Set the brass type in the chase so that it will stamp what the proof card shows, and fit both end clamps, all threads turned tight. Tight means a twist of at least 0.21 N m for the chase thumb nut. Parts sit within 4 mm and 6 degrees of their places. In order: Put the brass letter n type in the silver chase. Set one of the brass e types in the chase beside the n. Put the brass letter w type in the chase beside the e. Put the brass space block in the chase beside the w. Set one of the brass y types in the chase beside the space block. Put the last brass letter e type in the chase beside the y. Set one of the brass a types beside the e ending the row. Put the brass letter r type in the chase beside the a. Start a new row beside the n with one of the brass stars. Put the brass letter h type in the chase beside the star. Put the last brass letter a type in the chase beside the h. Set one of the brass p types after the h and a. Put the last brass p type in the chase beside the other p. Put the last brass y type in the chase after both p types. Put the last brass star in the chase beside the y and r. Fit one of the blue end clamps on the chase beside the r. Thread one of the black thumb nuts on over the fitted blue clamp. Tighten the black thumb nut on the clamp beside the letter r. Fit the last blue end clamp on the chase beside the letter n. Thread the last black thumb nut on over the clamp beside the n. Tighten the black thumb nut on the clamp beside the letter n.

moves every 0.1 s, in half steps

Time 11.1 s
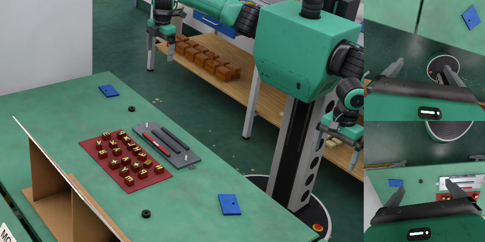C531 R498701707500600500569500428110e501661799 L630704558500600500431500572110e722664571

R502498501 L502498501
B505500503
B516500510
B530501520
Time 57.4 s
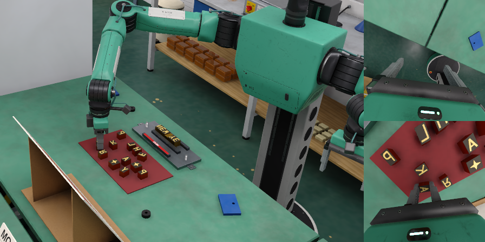C531 R453756627500600500523500403027e462668714 L632704535500600500422500562110e720664561

hold
R501494503
R501470503
R504446502497502501500
R525446503500514500500
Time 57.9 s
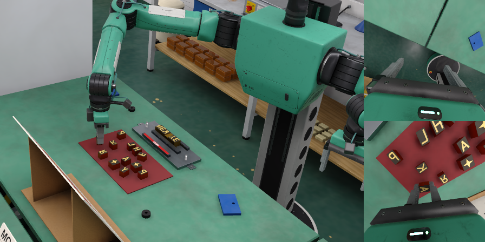C531 R453749627500600499521499402027e462666716 L632704535500600500422500562110e720664561

R552458507500530500500
R582474508500540500500e502480505
R604486509500544500500e503480495
R613494509501548498500
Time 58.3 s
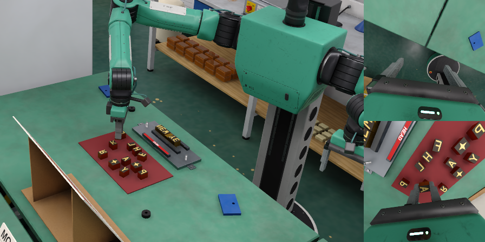C531 R472744629499600500491500400027e463661717 L632704535500600500422500562110e721664561

R617496511501548498500
R617496509501548498500
R617498509501548498500
R617498509499550497500
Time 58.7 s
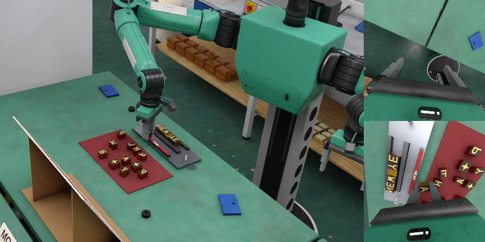C531 R494744630500600500460500408027e463660713 L632704535500600500422500562110e720664561

R615498510498550499500e505490452
R606500510500548500500
R593500509501546498500
R571504509501540498500
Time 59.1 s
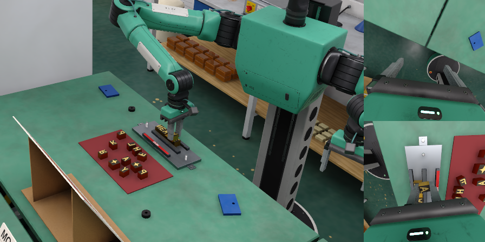C531 R519745632500600500428500431027e464659702 L632704535500600500422500562110e720664561

R548506507501530498500
R524508505501516498500
R508506502500506500500
R499502502
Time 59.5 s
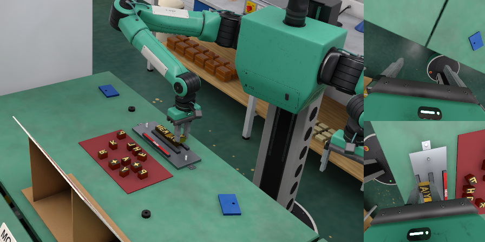C531 R523746632500600500421500439027e465660698 L632704535500600500422500562110e720664561

hold
hold
R499500502
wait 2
R501498503
hold
R501500503
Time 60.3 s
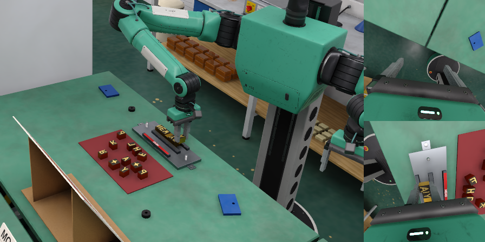C531 R523747632500600500421500439027e465660697 L632704535500600500422500562110e720664561

R497514505
R497530507e500516496
R496532509498500499500e501514498
R497524507
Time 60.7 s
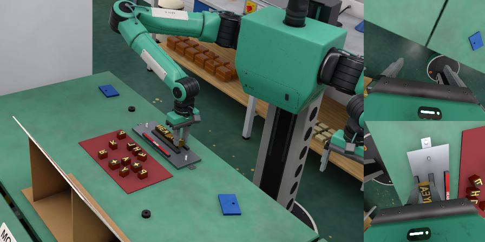C531 R523752633500600500421500439027e465662697 L632704535500600500422500562110e720664561

R497512507
R497506505
R497504505
R498502504500500500510
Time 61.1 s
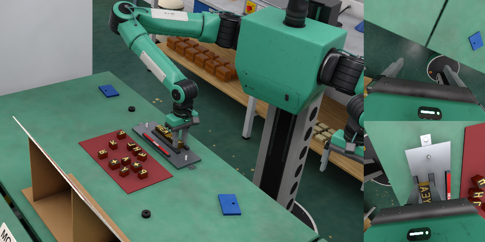C531 R522754634500600499421500439027e464664698 L632704535500600500422500562110e720664561

R498502504500500500509
hold
hold
R498498504
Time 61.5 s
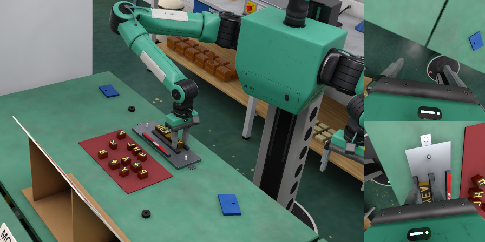C531 R522754634500600499421500439036e464664698 L632704535500600500422500562110e720664561

R498480504
R497460501
R480464495
R455478488
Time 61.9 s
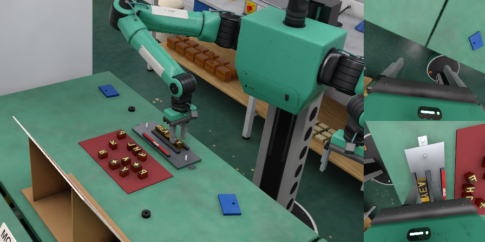C531 R519748633500600499421500439036e464661701 L632704535500600500422500562110e720664561

R424490477
R404492470500498500500e497494525
R396494468
R396496468499498502500
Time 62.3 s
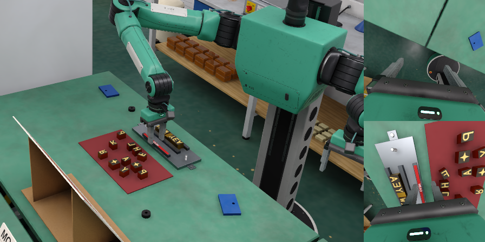C531 R498747626501600500422500438036e463660707 L632704535500600500422500562110e720664561

R396500468
R396500468
R394500467500498500500e501502489
R396502468
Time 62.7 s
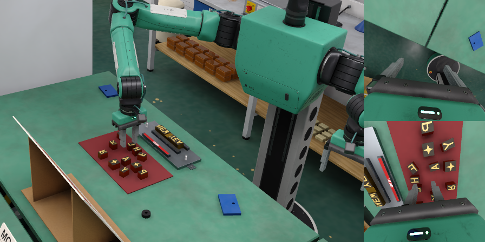C531 R475747619501600500422501437036e463662707 L632704535500600500422500562110e720664561

R405506471499498502500
R417512474
R438512482
R459512489
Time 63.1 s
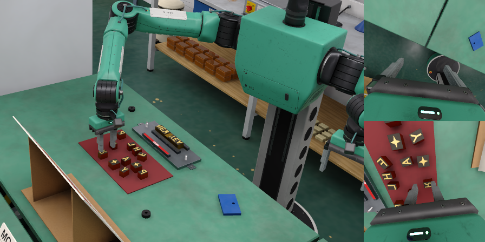C531 R459749614501600500423501437036e463665703 L632704535500600500422500562110e721664561

R478508494
R495504497
R502502501
hold
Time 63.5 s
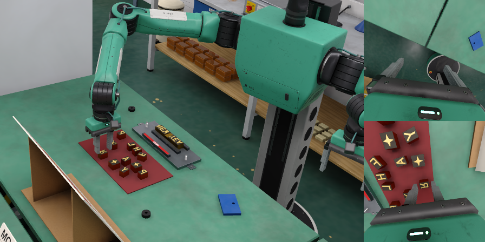C531 R457750613500600500423500436036e463666701 L632704535500600500422500562110e721664561

R501500503
R501500503
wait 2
R501514503
R501528503
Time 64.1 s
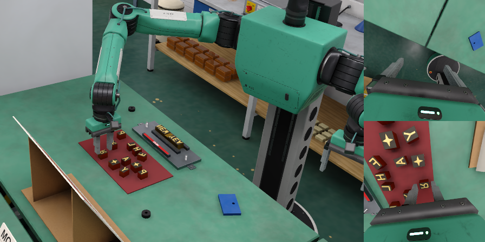C531 R457752613500600500423500436036e463666701 L632704535500600500422500562110e721664561

R501526503
R502514501500500500464
hold
R501500503
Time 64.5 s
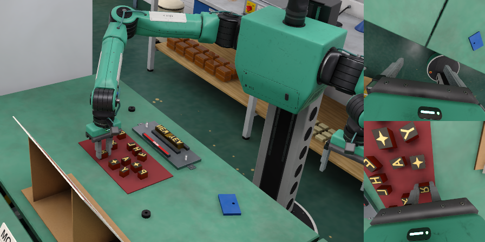C531 R458756613500600500423500436027e463668700 L632704535500600500422500562110e721664561

hold
R499494502
R499470502
R503446504
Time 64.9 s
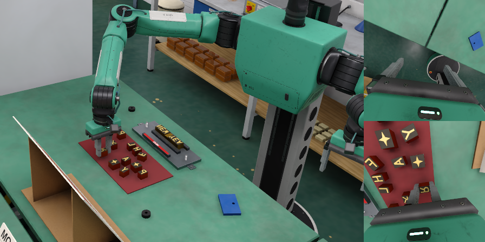C531 R457752613500600500423500437027e463667701 L632704535500600500422500562110e721664561

R525444508
R551456513500502500500e501470512
R579474520
R601486526
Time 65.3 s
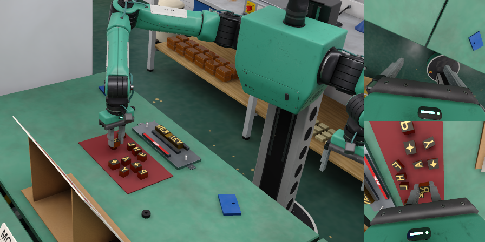C531 R471745616500600500422500437027e463662705 L632704535500600500422500562110e721664561

R611494528
R611496526
R611498526500502500500e503488488
R613498527
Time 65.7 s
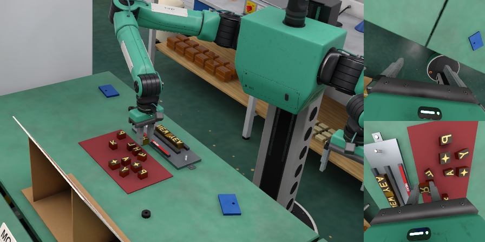C531 R492744621499600500422499438027e464659705 L632704535500600500422500562110e720664561

R613496527
R611496528501500498500
R601498526
R591502523501502498500e510496456
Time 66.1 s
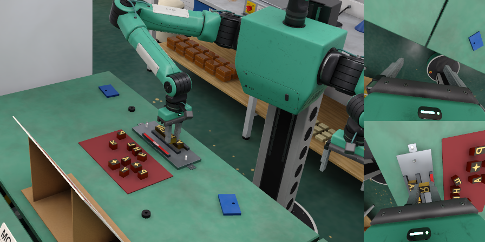C531 R517744627499600500421499438027e465658698 L632704535500600500422500562110e720664561

R569504517e506498465
R547506513e503502475
R523506508e502504486
R507506503e502504492
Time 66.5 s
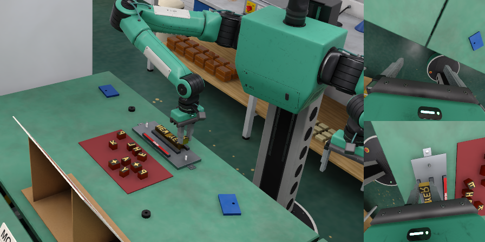C531 R526746629500600500421500439027e466658692 L632704535500600500422500562110e720664561

hold
R499500502
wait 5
R498500504
hold
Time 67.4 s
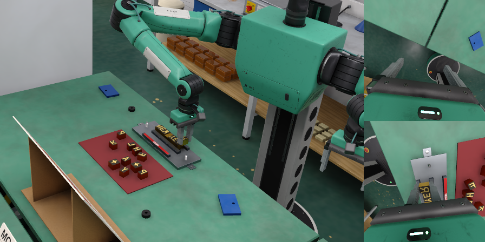C531 R526747629500600500421500439027e466659692 L632704535500600500422500562110e720664561

hold
hold
R501516503
R499532502
R498532504
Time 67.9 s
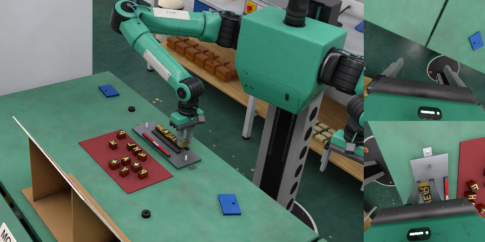C531 R526750629500600500421500439027e466661691 L632704535500600500422500562110e720664561

R497524507
R497514507
R497508505
hold
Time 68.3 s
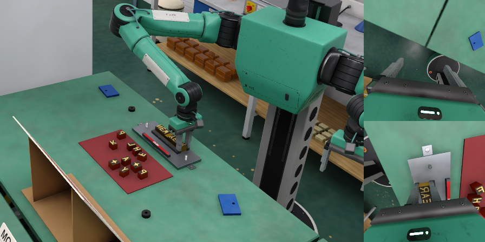C531 R525754630500600500421500439027e466663692 L632704535500600500422500562110e720664561

R498502504500500500510
R498502504500500500509
hold
hold
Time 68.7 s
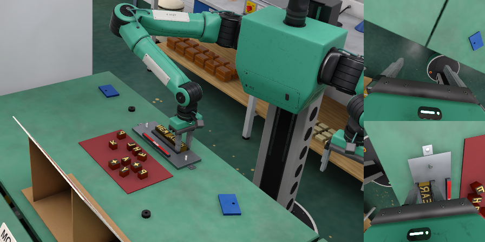C531 R525754630500600500421500439036e466663692 L632704535500600500422500562110e720664561

R499498502
R499480502
R496462500
R480466486e501478507
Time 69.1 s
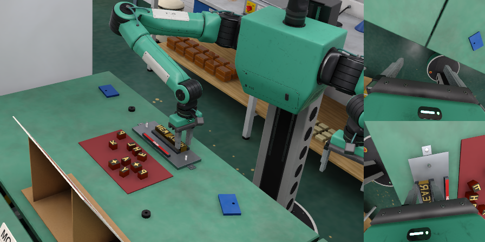C531 R525750630500600500421500439036e466661693 L632704535500600500422500562110e720664561

R460482468e502486501
R433494446e502496496
R412498429
R405498424
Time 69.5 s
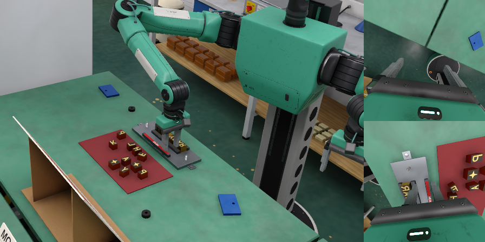C531 R511748618500600500421500439036e466660693 L632704535500600500422500562110e720664561

R406500427
R413502432
R423504439e508510469
R441508452497498501500e508512469
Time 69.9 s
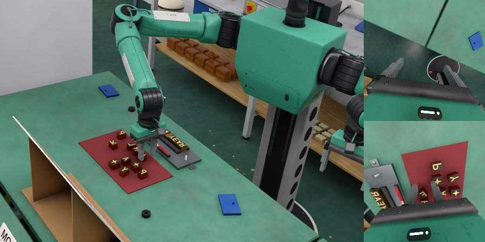C531 R495748605501600501421501439036e467663687 L632704535500600500422500562110e720664561

R461510470e506512478
R480508486
R495504497
R501502503
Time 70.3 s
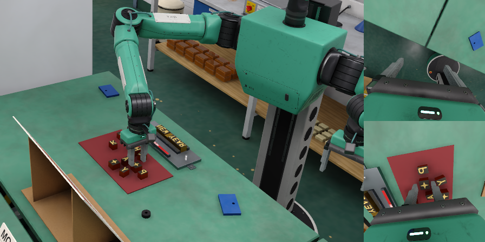C531 R487750598500600500422500438036e468664685 L632704535500600500422500562110e721664561

hold
hold
hold
hold
R501516503500502500500
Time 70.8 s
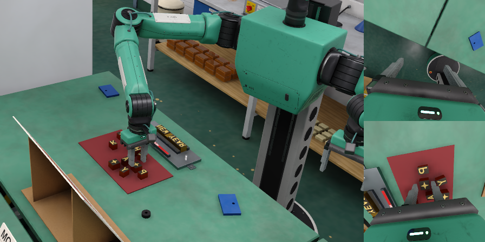C531 R487751598500600500421500438036e468664685 L632704535500600500422500562110e721664561

R499530502
R499526502500502500500
R499512502500502500464
R500504504500500500500
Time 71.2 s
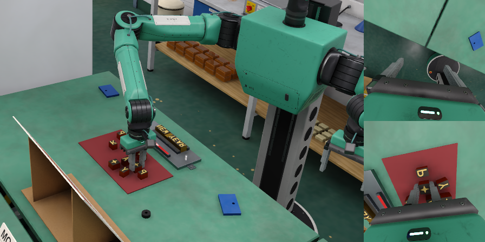C531 R487756598500600500421500439028e468667684 L632704535500600500422500562110e720664561

hold
hold
R501496503
R501474503
R499448506
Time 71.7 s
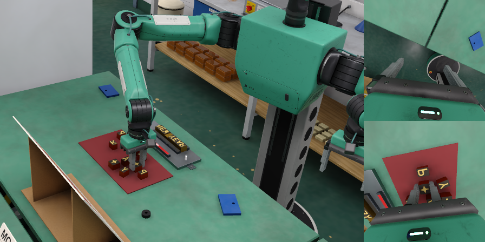C531 R487754599500600500421500439027e468666684 L632704535500600500422500562110e721664561

R504442529
R510456558
R516474592e484478572
R522486617
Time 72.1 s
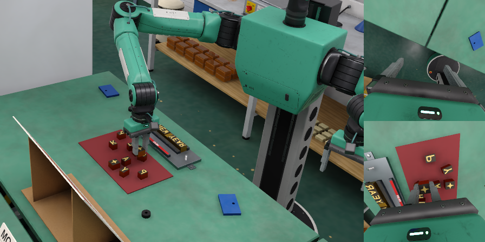C531 R489745610500600500421500439027e465660696 L632704535500600500422500562110e721664561

R523492628
R522498630
R521500619e497504600
R521500605e502504589
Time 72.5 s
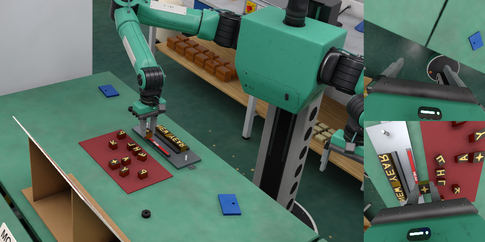C531 R494744634500600499421499439027e463660720 L632704535500600500422500562110e721664561

R515504580e503508572
R509508555e504510548
R504506529
R502504510
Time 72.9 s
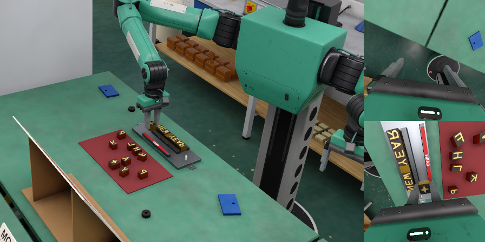C531 R496746649500600500421500439027e464662732 L632704535500600500422500562110e720664561

hold
R502500501
hold
R501500503
hold
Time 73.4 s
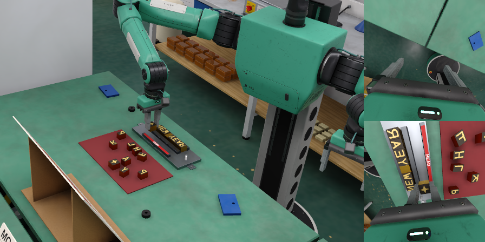C531 R496747649500600500421500439027e463662731 L632704535500600500422500562110e720664561

hold
hold
R502514501
R504532502
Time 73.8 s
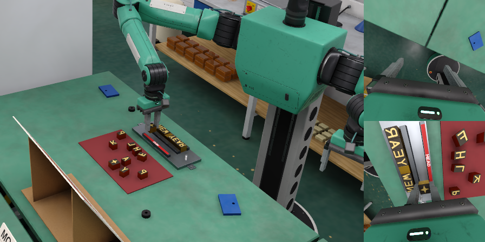C531 R496748649500600500421500439027e463663731 L632704535500600500422500562110e720664561

R501534503
R498524504
R499514506
R500506504
